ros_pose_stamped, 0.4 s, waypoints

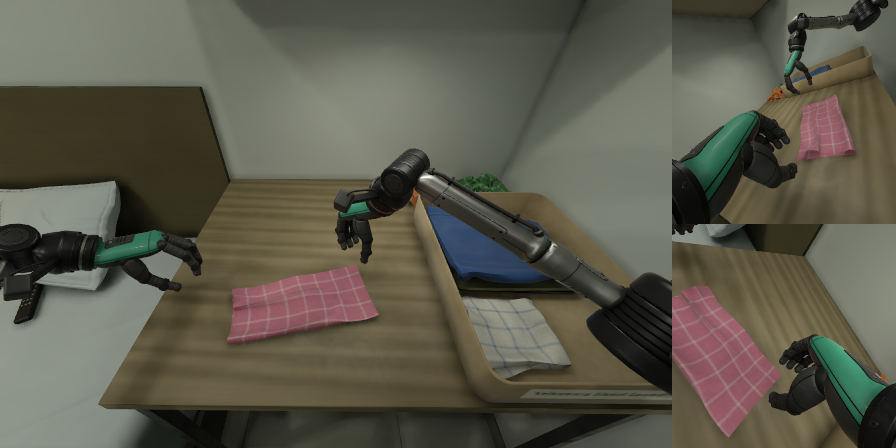R 541 -40 880, -19 -3 -98, 82 55 -18, 46, tips 15 16 125, 21 77 126, 4 77 126, -12 78 122, -28 80 110. L 470 291 880, 1 -48 -88, -52 74 -42, 31, tips 15 -24 124, 21 -70 125, 4 -70 125, -13 -70 122, -28 -72 109. Base. Head 0 32. Camera 154 0 1284, 76 0 -65, 0 -100 0
right_pose: {position: {x: 0.5407, y: -0.0399, z: 0.8798}, orientation: {x: -0.470, y: -0.877, z: 0.059, w: 0.079}}
right_gripper: {position: 0.0461}
right_thumb: {thumb_x: 0.0147, thumb_y: 0.0162, thumb_z: 0.1246}
right_index: {index_x: 0.0213, index_y: 0.0772, index_z: 0.1255}
right_middle: {middle_x: 0.0040, middle_y: 0.0774, middle_z: 0.1255}
right_ring: {ring_x: -0.0124, ring_y: 0.0778, ring_z: 0.1218}
right_little: {little_x: -0.0277, little_y: 0.0798, little_z: 0.1096}
left_pose: {position: {x: 0.4700, y: 0.2907, z: 0.8797}, orientation: {x: 0.263, y: -0.932, z: 0.242, w: 0.061}}
left_gripper: {position: 0.0310}
left_thumb: {thumb_x: 0.0149, thumb_y: -0.0237, thumb_z: 0.1244}
left_index: {index_x: 0.0209, index_y: -0.0697, index_z: 0.1255}
left_middle: {middle_x: 0.0036, middle_y: -0.0697, middle_z: 0.1250}
left_ring: {ring_x: -0.0129, ring_y: -0.0701, ring_z: 0.1216}
left_little: {little_x: -0.0276, little_y: -0.0722, little_z: 0.1094}
base: {forward: 0.0000, left: 0.0000, turn_left: 0.000}
head: {pan: 0.000, tilt: 0.561}

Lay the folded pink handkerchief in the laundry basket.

right_pose: {position: {x: 0.5340, y: -0.0272, z: 0.8777}, orientation: {x: -0.409, y: -0.909, z: 0.050, w: 0.070}}
right_gripper: {position: 0.0489}
right_thumb: {thumb_x: 0.0147, thumb_y: 0.0152, thumb_z: 0.1247}
right_index: {index_x: 0.0213, index_y: 0.0787, index_z: 0.1255}
right_middle: {middle_x: 0.0040, middle_y: 0.0784, middle_z: 0.1255}
right_ring: {ring_x: -0.0124, ring_y: 0.0793, ring_z: 0.1218}
right_little: {little_x: -0.0277, little_y: 0.0813, little_z: 0.1096}
left_pose: {position: {x: 0.4703, y: 0.2907, z: 0.8794}, orientation: {x: 0.263, y: -0.932, z: 0.243, w: 0.061}}
left_gripper: {position: 0.0313}
left_thumb: {thumb_x: 0.0150, thumb_y: -0.0234, thumb_z: 0.1244}
left_index: {index_x: 0.0209, index_y: -0.0689, index_z: 0.1254}
left_middle: {middle_x: 0.0036, middle_y: -0.0693, middle_z: 0.1250}
left_ring: {ring_x: -0.0129, ring_y: -0.0694, ring_z: 0.1215}
left_little: {little_x: -0.0277, little_y: -0.0716, little_z: 0.1094}
base: {forward: 0.0000, left: 0.0001, turn_left: 0.000}
head: {pan: 0.000, tilt: 0.562}
